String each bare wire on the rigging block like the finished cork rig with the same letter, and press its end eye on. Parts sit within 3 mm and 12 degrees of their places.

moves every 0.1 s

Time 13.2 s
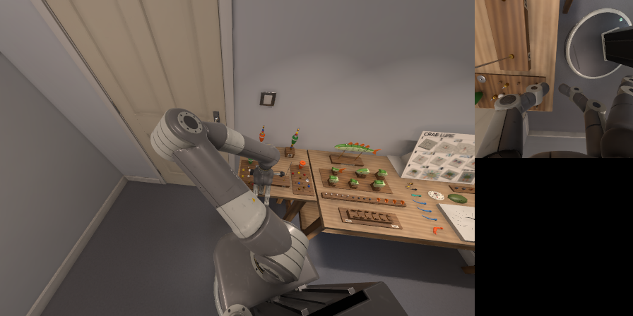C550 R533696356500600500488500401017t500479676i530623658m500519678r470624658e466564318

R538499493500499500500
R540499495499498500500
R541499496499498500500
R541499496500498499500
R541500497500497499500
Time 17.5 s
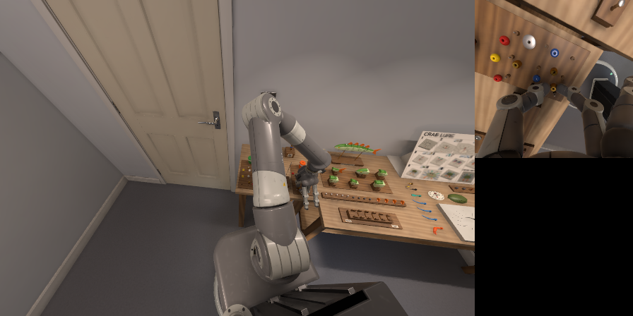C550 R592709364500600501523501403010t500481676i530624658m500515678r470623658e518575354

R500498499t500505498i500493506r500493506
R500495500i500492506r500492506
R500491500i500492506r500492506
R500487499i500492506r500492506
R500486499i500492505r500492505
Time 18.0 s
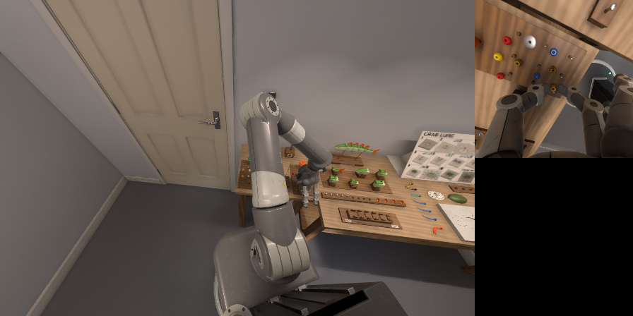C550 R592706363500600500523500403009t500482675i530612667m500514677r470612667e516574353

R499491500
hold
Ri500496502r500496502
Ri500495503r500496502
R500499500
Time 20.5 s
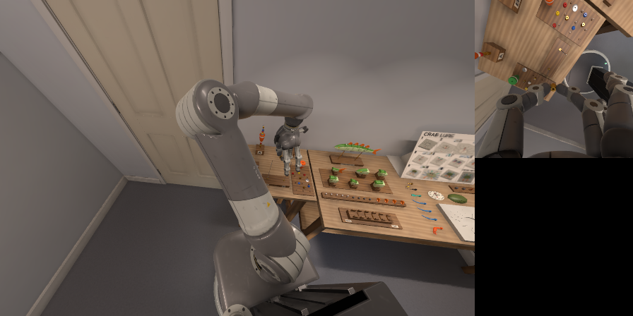C550 R553652378501600500535499406009t500482675i530600674m500514677r470600674e484548316

R474508509
R483512505500499501500
R492509502
hold
hold
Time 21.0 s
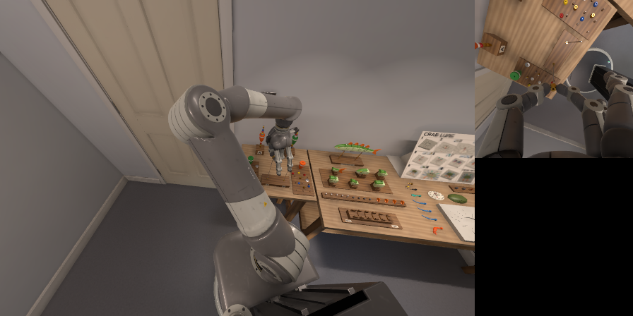C550 R546656380500600500536499407009t500482675i530600674m500514677r470600674e480551316

R500501499
R500504499
R499505499
R500504499
R500503499
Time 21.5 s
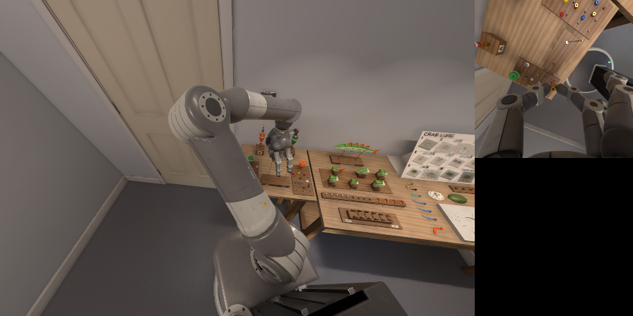C550 R546658380500600500536500407009t500482675i530600674m500514677r470600674e480551316

R500502500
R500501500
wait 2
R501500500
hold
R501501500
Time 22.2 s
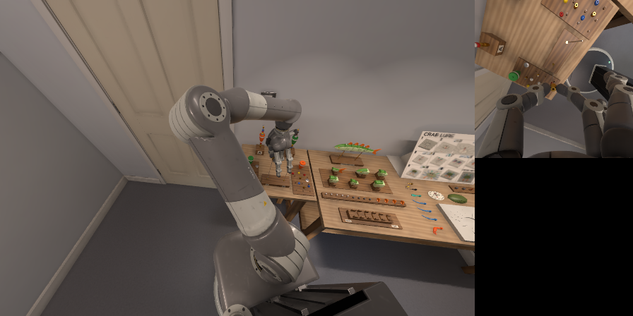C550 R546658379500600500536500407009t500482675i530600674m500514677r470600674e480552317

R501502500
R500503500
R500504501
R500504500
R500504500
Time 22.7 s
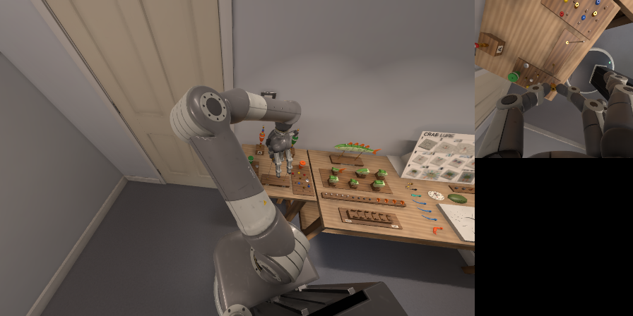C550 R547660380500600500536500407009t500482675i530600674m500514677r470600674e480552318

hold
hold
hold
R500501499
R500503500
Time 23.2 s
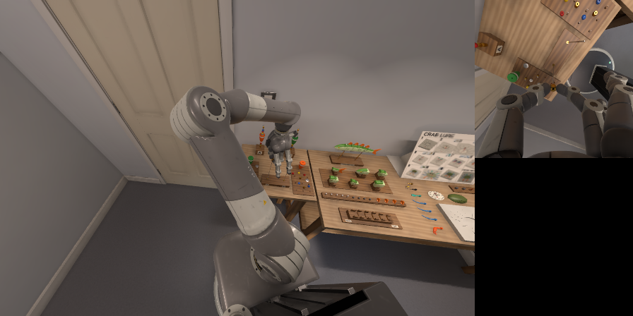C550 R546661380500600500536500407009t500482675i530600674m500514677r470600674e479553318

R500504500
R501505500
R501506500
R501507500
R500506499
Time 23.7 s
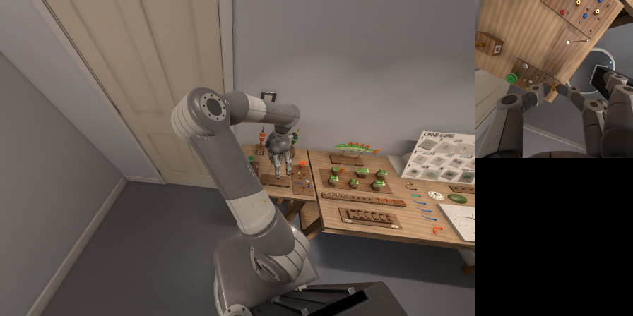C550 R546664380500600500536500407009t500482675i530600674m500514677r470600674e479554320

R500505500
R500503500
hold
hold
R501500500t500503499m500495498
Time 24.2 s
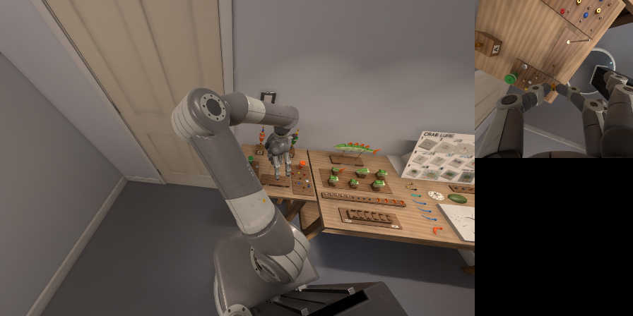C550 R546665380500600500536500407009t500482675i530600674m500514677r470600674e479554320

Rt500501500m500498500
Rt500499500m500501500
Rt500498500m500502500
Rt500498500m500503500
Rm500502500
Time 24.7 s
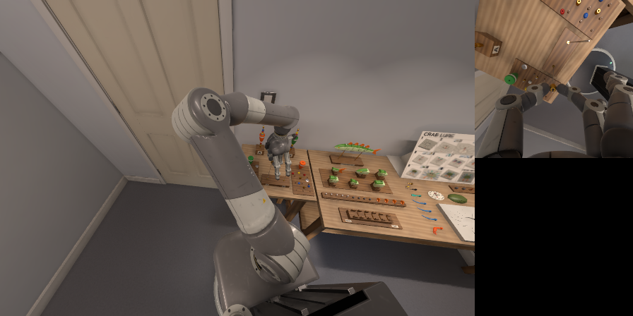C550 R546665380500600500536500407013t500480676i530600674m500516678r470600674e479554320

Ri500503498m500502500r500503498
Ri500514492m500502500r500514492
Rt500499500i500516490m500502500r500516490
Ri500516489m500502500r500516489
Ri500512490r500512490
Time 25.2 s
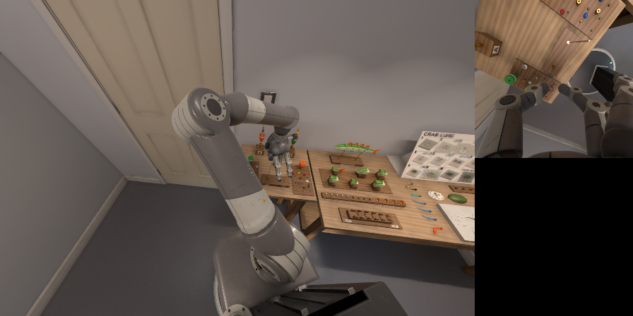C550 R546665380500600500536500407017t500479676i530615665m500519678r470615665e479554320

Ri500509493r500509493
Ri500506495r500506495
R500499500
R500491499r500501499
R501482499
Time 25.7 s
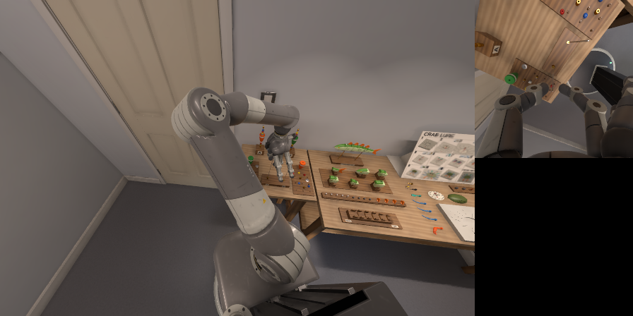C550 R546664379500600500536500407018t500478676i530624657m500519678r470624657e479554319

R506475500
R514473502
R526479503499498500500
R536487503
R541496502500498500500
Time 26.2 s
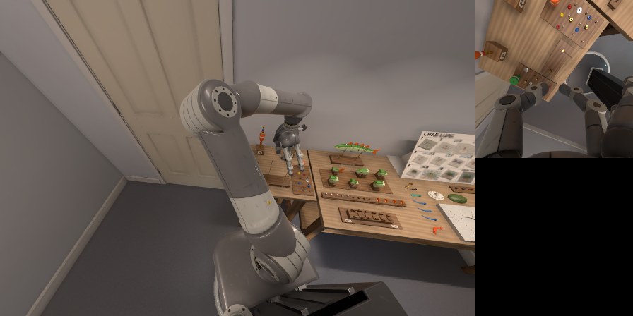C550 R555653380501600499538499407018t500478676i530624657m500520678r470624657e487549320

R543501501500497500500
R542502501500497500500
R542504501501498500500
R539512502501498500500
R535520503500497499500
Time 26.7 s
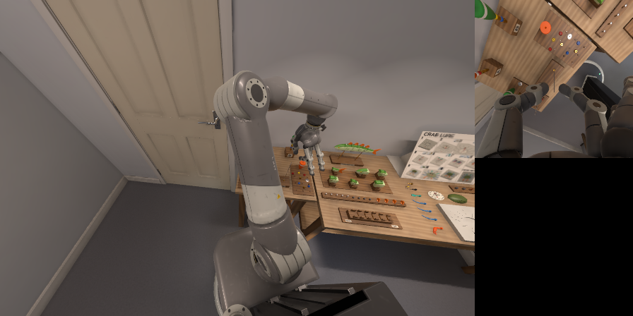C550 R580655381500600499543500410018t500478676i530624657m500520678r470624657e503551331

R531526504500497499500
R528530503501497499500
R525531503
R521532502501499499500
R514536502
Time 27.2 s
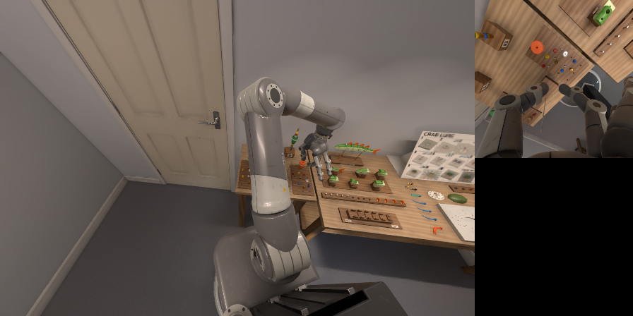C550 R595671383500600499547499412018t500478676i530624657m500520678r470624657e515560343

R509540501
R506542500e507524518
R505542499
R502542499
R500540499
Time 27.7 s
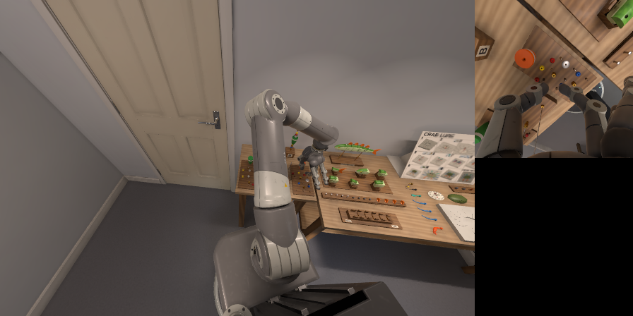C550 R599694383500600499547499412018t500478676i530624657m500520678r470624657e521573353

R499533500
R499524500
R499512500
R500503500500500500500
hold
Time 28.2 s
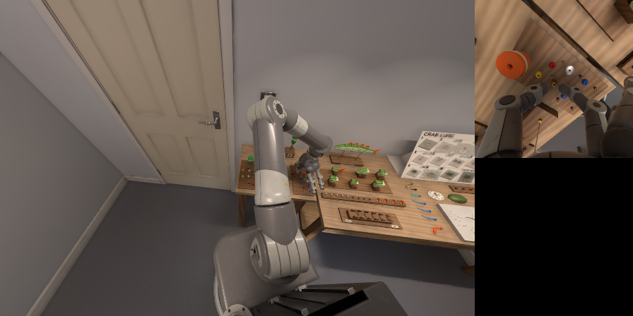C550 R598705383500600499547499412018t500478676i530624657m500520678r470624657e523579356

hold
R500502499
R500504498
R500506498
R500508500
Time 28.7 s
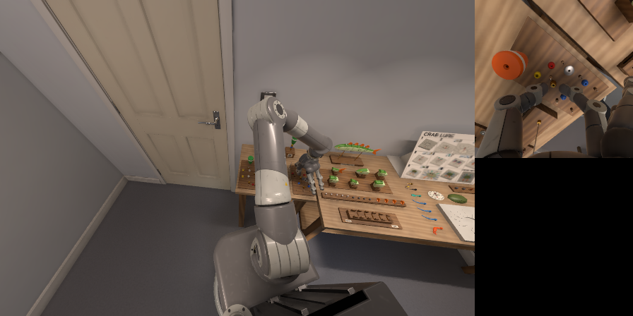C550 R598706383500600499547499412018t500478676i530624657m500520678r470624657e523579356

R500508500
R500506500
R500504500
hold
R500501500
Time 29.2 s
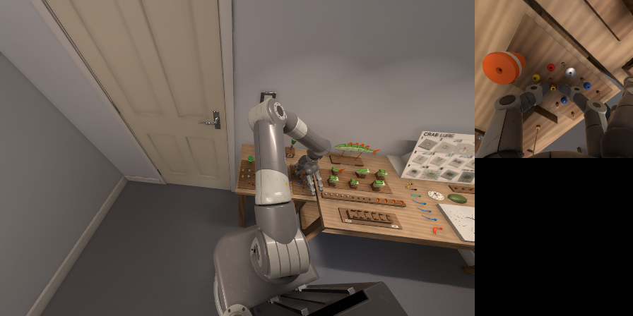C550 R599709383500600499547499412018t500478676i530624657m500520678r470624657e524581357

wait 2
Rt500504500m500497500
Rm500496500
Rt500505500
Rt500505500m500496500
Rt500499500m500499500
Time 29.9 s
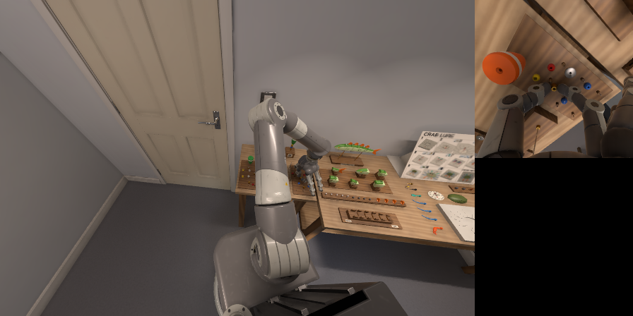C550 R599709383500600500547499412011t500482676i530624657m500517678r470624657e524581357

Rt500502499i500499501m500496498r500499501
Rt500504498i500494505m500493497r500494505
Ri500493506r500493506
Ri500492506r500492506
Ri500492506r500492506
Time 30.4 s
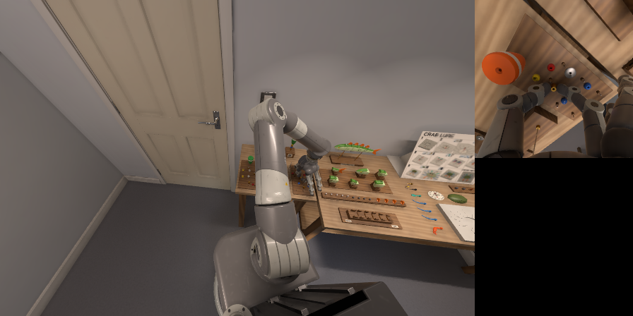C550 R599710383500600499547499412010t500482675i530617663m500515677r470617663e524581357

Ri500492506r500492506
Ri500492505r500492505
R500498500i500492505r500492505
R500496500i500492505r500492505
R500494500i500493504r500493504
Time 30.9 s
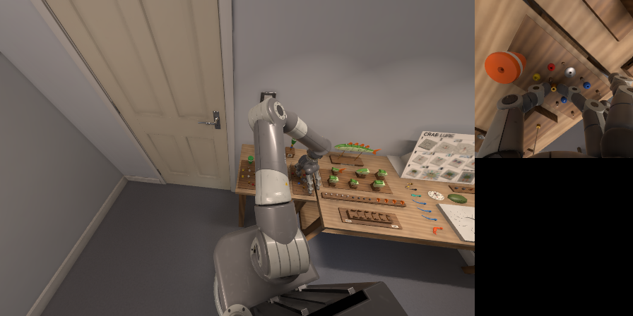C550 R599709383500600500547499412010t500482675i530606670m500515677r470606670e523581357

R500491500
R500487500i500496502r500496502
R499483501
R499480501
R498478500500501500500
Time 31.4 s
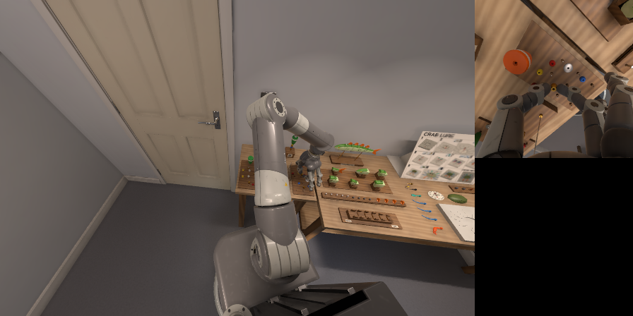C550 R598700383501600500547499412010t500482675i530600673m500515677r470600673e522576355

R497472499500503500500
R496464499500503500500
R493461500500504500500
R490462500499505501500e484484487
R487463500499506501500
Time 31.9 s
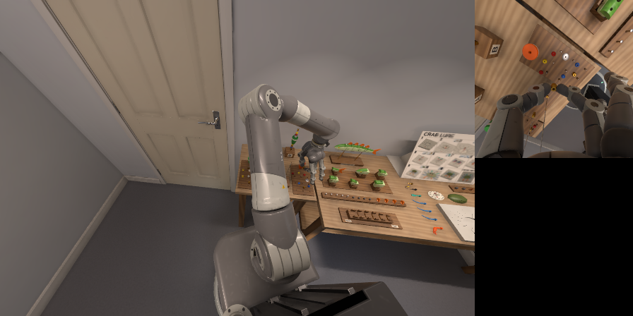C550 R594680383501600500540500408010t500482675i530600674m500515677r470600674e515566348

R487463500499506500500
R486463500500506500500
R485464500500506500500
R481468500499507501500
R477472499499508501500
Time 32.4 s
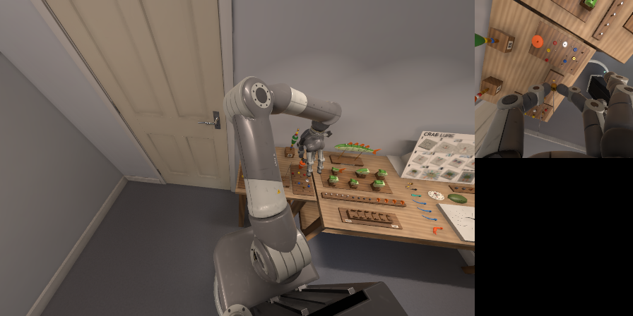C550 R587662383501600500529500404010t500482675i530600674m500515677r470600674e506557338

R471477498499509500500
R465482498499509500500
R461490498500507501500
R461497497500506501500
R461500497499505500500
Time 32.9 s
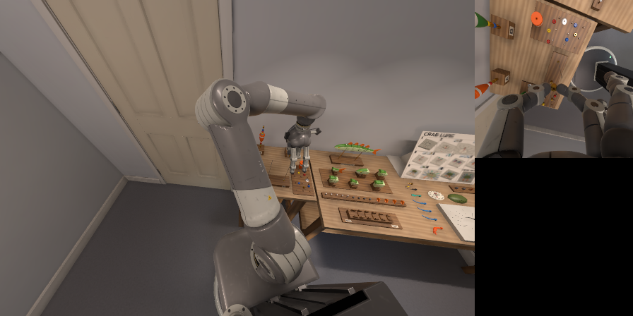C550 R566654381501600500513500401010t500482675i530600674m500515677r470600674e490553328

R460501498499505500500
R460504499499505501500
R463506499500504501500
R472508499500502500500
R482509499500501500500
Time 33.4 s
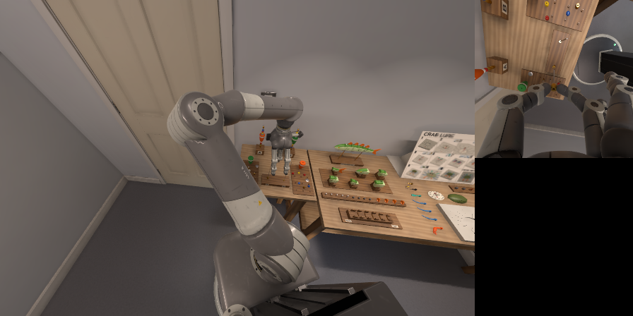C550 R547657380501600500506500400010t500482675i530600674m500515677r470600674e476556319

R492506500
hold
R500500500499500501500
hold
hold
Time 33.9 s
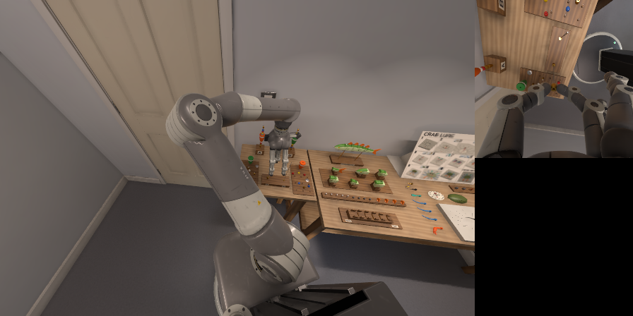C550 R546658380500600499506499400010t500482675i530600674m500515677r470600674e475557319

R501500500
R501501500
R501501500
R501501499
hold
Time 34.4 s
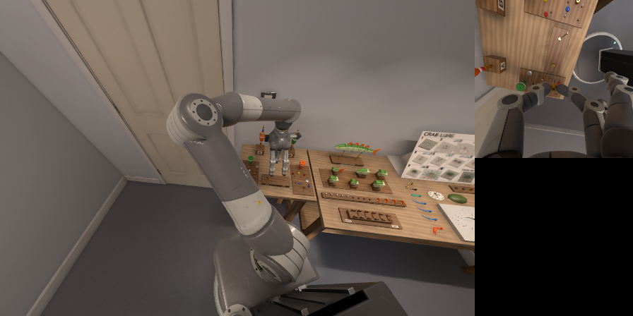C550 R546659380500600499506499400010t500482675i530600674m500515677r470600674e475557320

R500500500
hold
hold
R500501500
R500502499
R500503499
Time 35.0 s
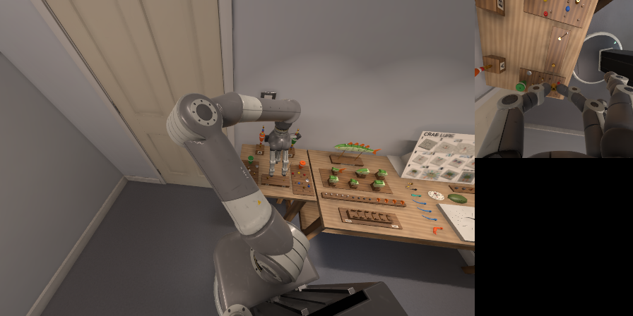C550 R546659380500600499506499400010t500482675i530600674m500515677r470600674e475557320

R500503500
R501503500
R501504500
R500505500
R500506500
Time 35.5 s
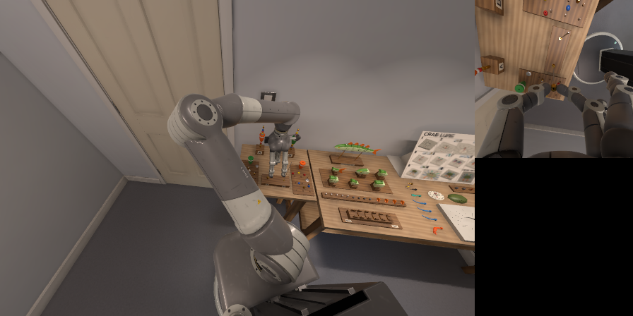C550 R546661380500600499506499400010t500482675i530600674m500515677r470600674e475558321

R500506500
R501506499
R501505499
R501505499
hold
